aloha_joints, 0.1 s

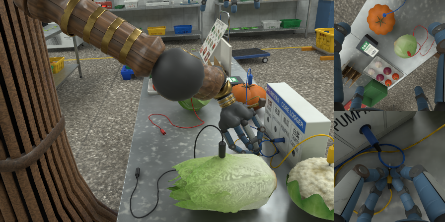R joints 19 61 -107 89 30 -87 -111, 701 -27 20, 46 -27 -85, -88 -31 -37, 14, tips 0 -15 178, 16 0 177, 3 18 177, -17 -3 177. L joints 62 97 -81 102 98 -98 130, 665 385 456, 0 0 -100, 0 -100 0, 195, tips 0 110 179, 110 0 179, 0 -110 179, -110 0 179. Torso joints 443. Camera 479 -912 571, -7 91 -41, 100 5 -5
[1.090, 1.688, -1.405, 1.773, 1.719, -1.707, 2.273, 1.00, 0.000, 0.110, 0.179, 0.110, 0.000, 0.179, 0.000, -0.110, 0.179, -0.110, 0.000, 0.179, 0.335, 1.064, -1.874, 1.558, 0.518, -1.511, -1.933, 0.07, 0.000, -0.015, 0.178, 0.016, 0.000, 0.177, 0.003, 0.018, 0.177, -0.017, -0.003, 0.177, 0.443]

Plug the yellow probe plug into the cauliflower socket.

[1.090, 1.688, -1.405, 1.772, 1.719, -1.707, 2.273, 1.00, 0.000, 0.110, 0.179, 0.110, 0.000, 0.179, 0.000, -0.110, 0.179, -0.110, 0.000, 0.179, 0.335, 1.062, -1.875, 1.554, 0.517, -1.508, -1.933, 0.00, 0.000, -0.013, 0.176, 0.011, 0.000, 0.175, 0.000, 0.013, 0.175, -0.012, 0.000, 0.176, 0.443]
